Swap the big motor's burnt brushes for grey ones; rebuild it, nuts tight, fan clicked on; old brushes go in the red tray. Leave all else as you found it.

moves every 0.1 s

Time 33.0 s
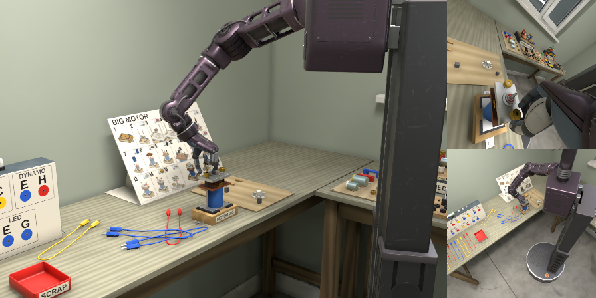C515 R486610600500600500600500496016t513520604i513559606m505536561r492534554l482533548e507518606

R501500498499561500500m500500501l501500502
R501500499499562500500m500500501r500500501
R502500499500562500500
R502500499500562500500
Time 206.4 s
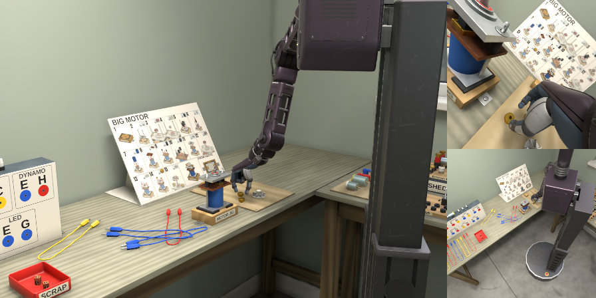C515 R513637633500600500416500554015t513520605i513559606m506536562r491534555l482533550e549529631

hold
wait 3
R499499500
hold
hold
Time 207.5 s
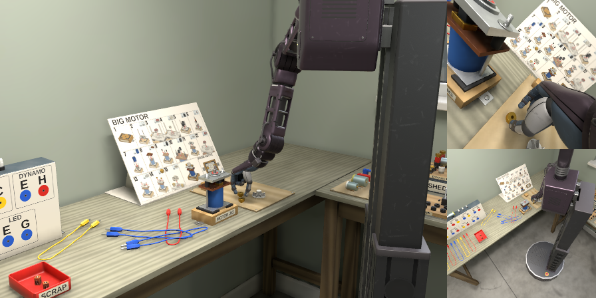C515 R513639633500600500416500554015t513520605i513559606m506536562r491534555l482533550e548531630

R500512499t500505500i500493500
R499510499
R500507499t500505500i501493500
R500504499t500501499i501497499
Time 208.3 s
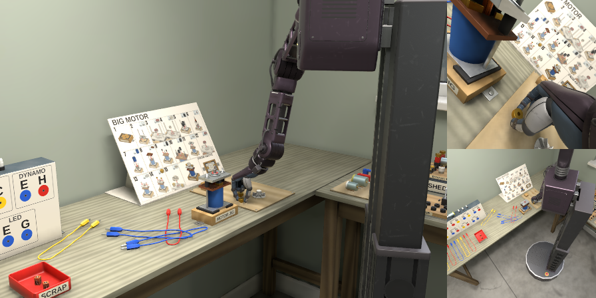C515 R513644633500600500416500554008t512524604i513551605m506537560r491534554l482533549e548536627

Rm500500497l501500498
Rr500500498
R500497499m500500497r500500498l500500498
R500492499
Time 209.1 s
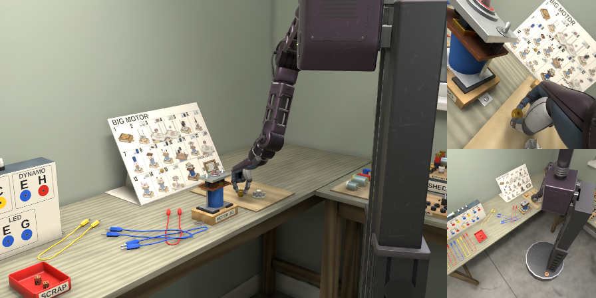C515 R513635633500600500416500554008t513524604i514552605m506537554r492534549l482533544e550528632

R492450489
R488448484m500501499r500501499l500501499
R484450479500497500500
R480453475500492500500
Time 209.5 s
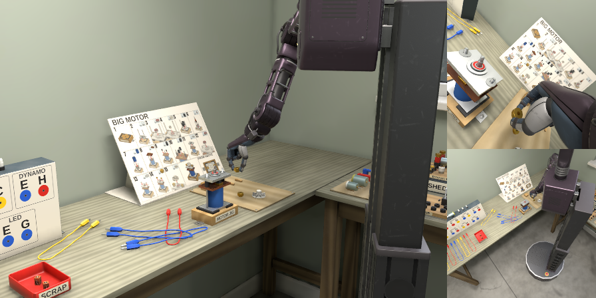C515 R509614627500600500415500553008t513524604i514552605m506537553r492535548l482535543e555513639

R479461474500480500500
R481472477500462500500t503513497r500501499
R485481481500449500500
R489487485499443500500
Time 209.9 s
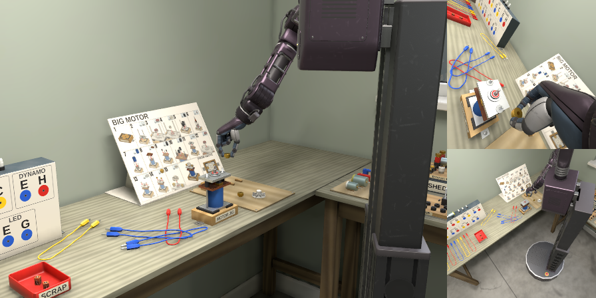C515 R502602619500600501402500519008t514524604i514552605m506538553r492536547l482535543e558505641

R490491487499442500500
R490494488499443500500
R489494489500443501500e463488498
R490494491500443500500e467499495
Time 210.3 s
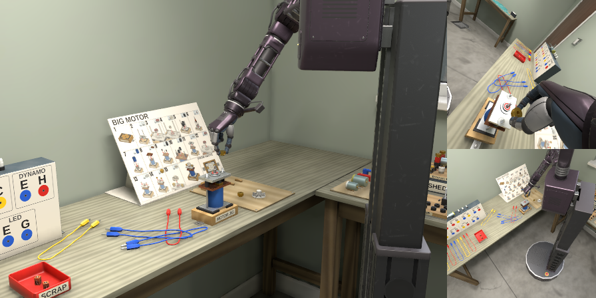C515 R497598613498600500426498433008t515525605i514552605m506538553r492536547l482535543e548500641

R495497492501443498500t500512496i501488496e472510493
R496498492501444499500e470513491
R495499492501444499500e462511487
R494498491500444499500e456508483
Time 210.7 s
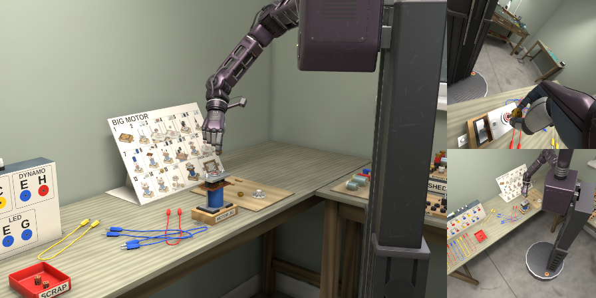C515 R495598610500600500497500400008t515525604i513552605m506538553r492536547l482535543e535504638

R493498491500444499500
R494499490500443500500
R494500491500443500500
R495500491501443500500
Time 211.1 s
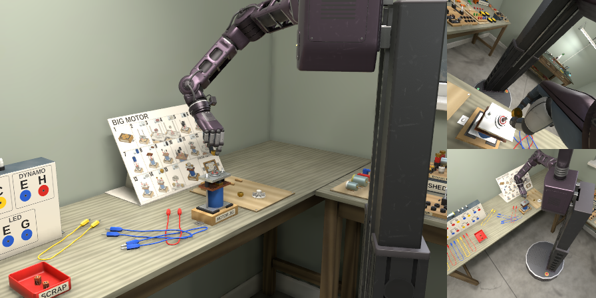C515 R492597607500600499570500429008t515525604i513552605m506538553r492536547l482535543e518506629

R496501492501444500500
R496502492501443500500e468495474
R495502492500444500500
R495503491500443500500
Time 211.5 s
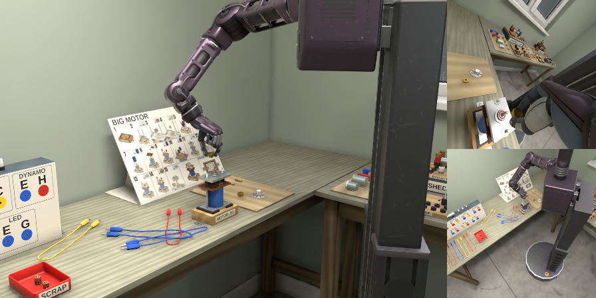C515 R490598605500600500600500492008t514525604i513552605m506538553r492536547l482535543e505505619

R496504492501444500500
R497505493501445500500
R497507493500447500500
R497510493500450500500
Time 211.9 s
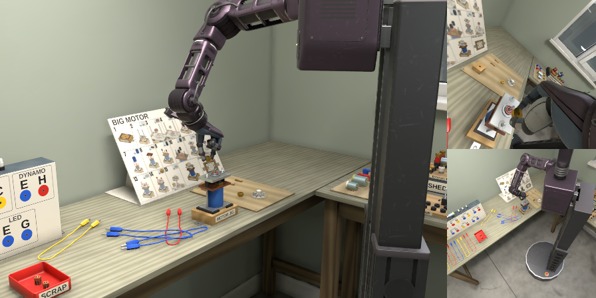C515 R488600602500600500568500573008t514525604i513552605m506538553r492536547l482535543e499504612

R497511494500458500500e490501486
R498513495500469500500t499512496
R499511497500481500500
hold
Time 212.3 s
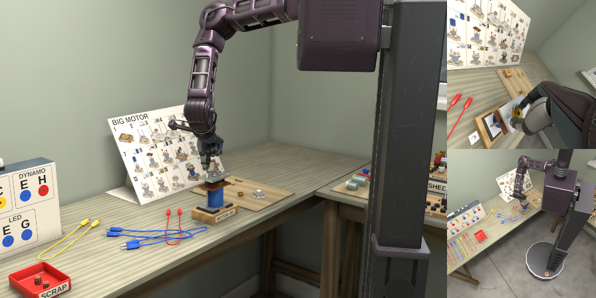C515 R486606600501600500528500596008t513525604i513552605m506538553r492536547l482535543e496505607

hold
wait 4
R501500499
hold
hold
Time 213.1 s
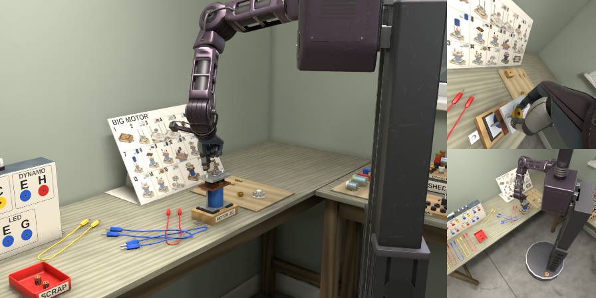C515 R487606600501600500527500596008t513525604i513552605m506538553r492536547l482535543e496505607

hold
R501502499
R502506499501500499500
R501507499e503508501
R500506500t502512497e505508504
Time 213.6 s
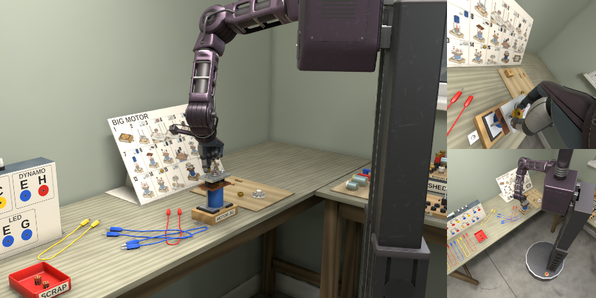C515 R487608600502600500527499596008t513525604i513552605m506538553r492536547l482535543e496508606

R501506500e506509505
R501505499e505507504
R501505499
R500504499
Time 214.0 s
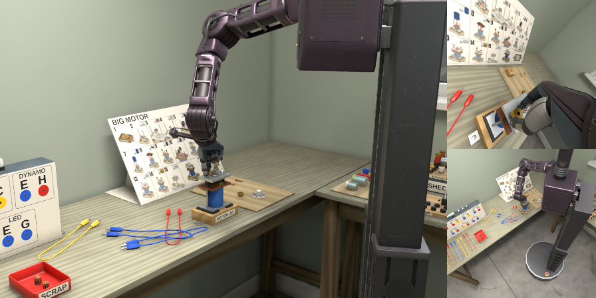C515 R487610601502600500527499596008t514524604i513552605m506538553r492536547l482535543e498511607

hold
R501501499
hold
hold
hold
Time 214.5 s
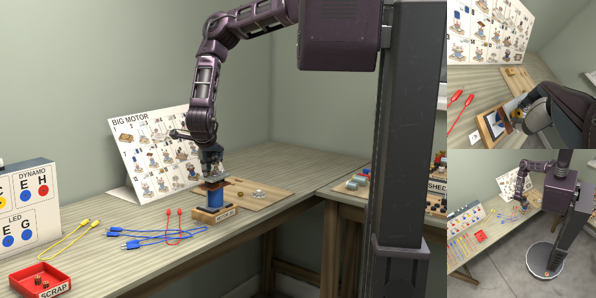C515 R487611601502600501527499596008t514524604i513552605m506538553r492536547l482535543e498511607

R500500499500524500500
R501500499500549500500
R501501499500562500500
R501501499500562500500
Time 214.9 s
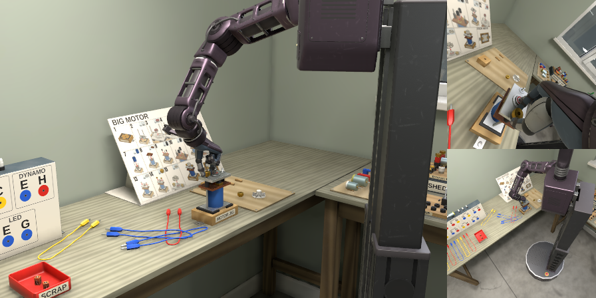C515 R487611600501600500580499560008t513524604i513552605m506538553r492536547l482535543e500515608

R501500499500562500500
R501500498500563500500
R501501499499562501500
R500501499500562501500
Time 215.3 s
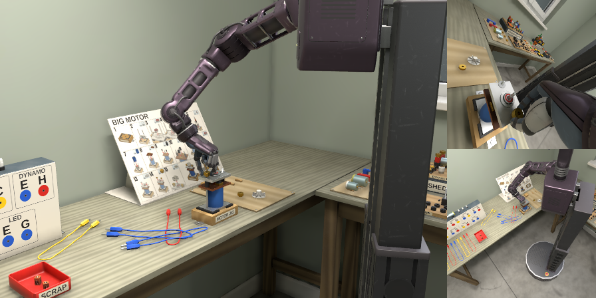C515 R487611600500600498597500476008t513524604i513552605m506538553r492536547l482535543e506520613

R500500499500563500500e523503522
R500500499500563500500
R500501499500563501500
R500501499500562501500
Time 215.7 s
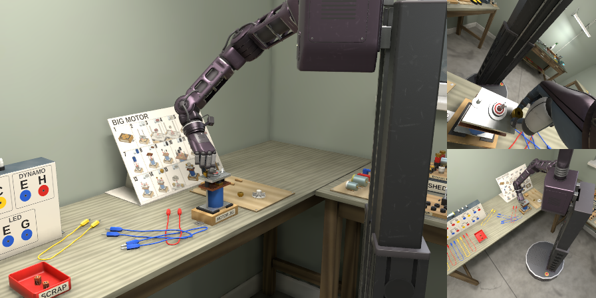C515 R487611600499600500542500409008t513525604i513552605m506538553r492536547l482535543e517520623

R500500499500562501500
R500500500499562501500
R500500500499562501500
R500500499500562500500
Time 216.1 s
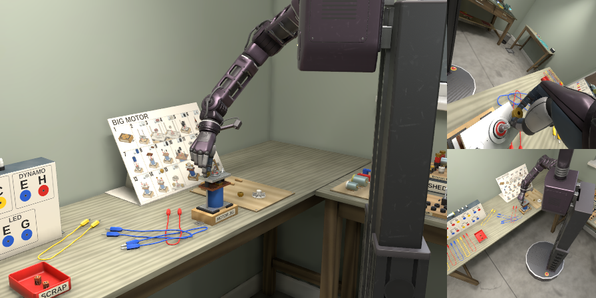C515 R486611600499600500457500410008t513525604i513552605m506538553r492536547l482535543e533517633

R500500499500563500500
R499500499499563501500e502489504
R500500499500563501500
R501500499501561500500
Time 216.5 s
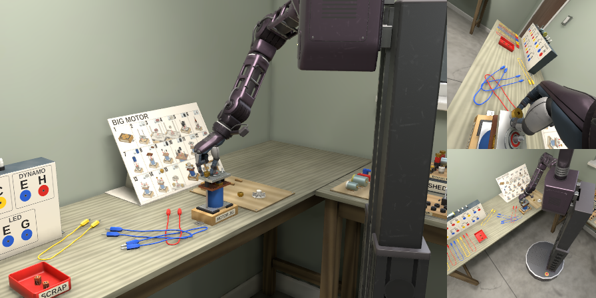C515 R486611600499600501403499477008t513524604i513552605m506538553r492536547l482535543e535513635

R501501499501562500500
R501501500500562500500e490523487
R501500500500562500500t503513496i502489496
R501501499501558500500e481524480
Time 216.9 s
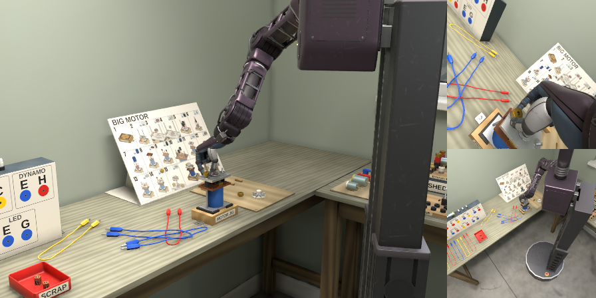C515 R487611601501600501420500560008t514525604i514552605m506538553r492536547l482535543e532521631

R501501498501537500500
R501500499501515500500t501509498i500491498
R500499499t500503499i500496499
R500499499500496500500t500498500i500501500
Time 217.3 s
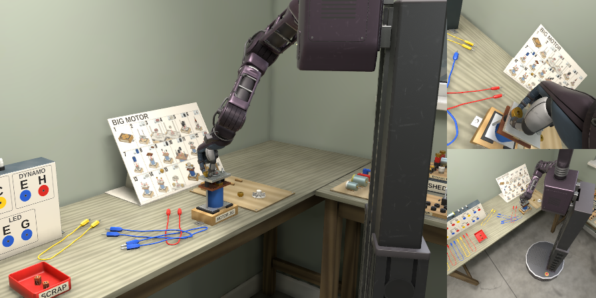C515 R487611601501600501436499577009t514524604i513553606m506538553r492536547l482535543e528525627

R499497499500475500500t500496500i501503500
R499496499500453500500t500496500i501503500e515478518
R500495499500440500500e518471521
R501496498500437500500t499499500i499503500m500499503r500500501l500500501
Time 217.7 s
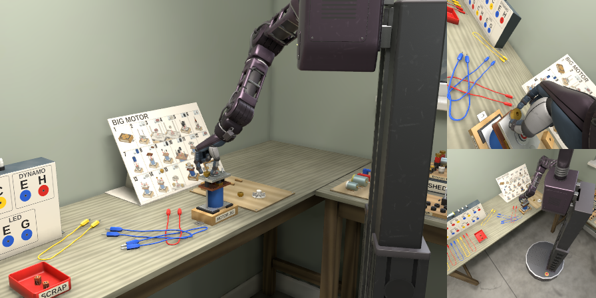C515 R486610601501600502406500534014t514521604i514556606m506538553r492536547l482535543e533518633

R500497498500436500500m500499506r500499503l500499503
R500499498499436500500m500499506r500497504l501497504
R500499499499436500500t499500500m499500505r500499505l501499504
R501499500500436500500m499500504l500500503
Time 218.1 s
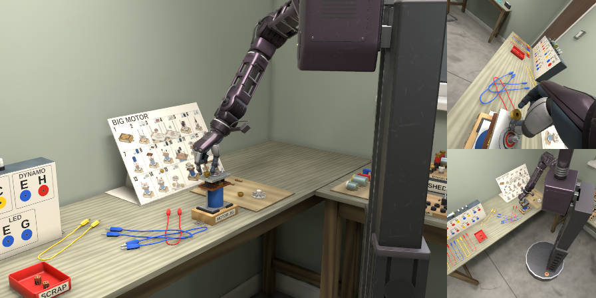C515 R486610600499600501415500448015t513520604i513559606m506536559r492534552l482533547e536512636

R501499500500436500500m500500502r500501503l500500502
R501500500500437499500m500500502r500500502
R500500499500437499500l500500501
R499499499500438499500l500500501
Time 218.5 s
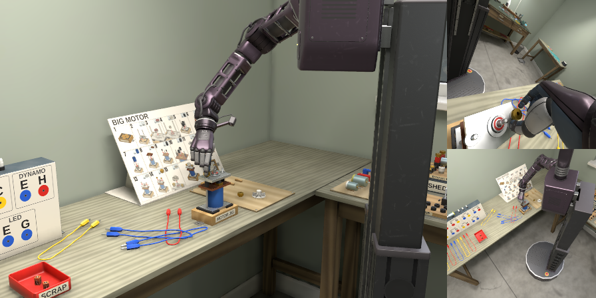C515 R487610600499600500499500400015t513520604i513559606m505536562r492534555l482533549e528515632

R500499499501438500500r500500501
R500499498501437500500
R500500498501437500500
R500500498501437499500e465500469
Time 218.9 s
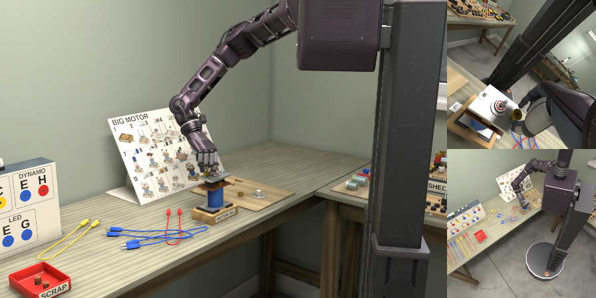C515 R487610600499600499577500436015t513520604i513559606m505536562r492534555l482533550e513518621

R500499499501438500500
R500499499501437500500
R500500499501438500500e478490479
R500500498501437500500
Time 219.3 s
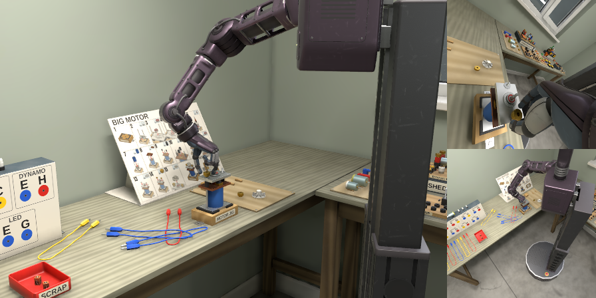C515 R487610601500600500598500519015t513520604i513559606m505536562r492534555l482533550e502516611

R500501498501437500500
R501502498501437500500t500504500i500494500
R501503499500439500500
R501503499500443500500t500504500i500494500e500497501
